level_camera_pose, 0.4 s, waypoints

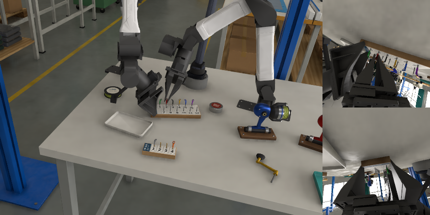R 12 596 947, 69 72 3, -5 1 100, 69. L 62 576 984, -31 66 -68, 95 24 -20, 8. Camera 613, 4 53 85, 100 -7 0
R503649487569572503495501600069 L516644496469566432595524480008

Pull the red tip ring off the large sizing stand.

R504649487570571504494500600065 L517644497471568433596521480005
